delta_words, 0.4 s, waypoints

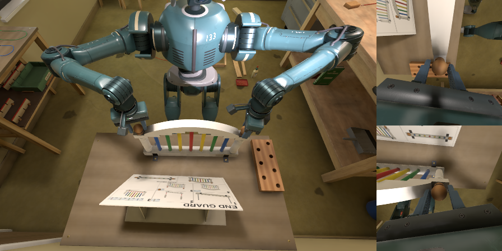R -188 558 310, 0 100 0, -96 0 -27, 41. L 221 559 304, 0 100 -1, 23 1 97, 41. Base. Camera 807, 0 87 50, 100 -1 0

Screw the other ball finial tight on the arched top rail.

R down 1 cw 27 close 40 L right 0 cw 27 close 40 B500500500
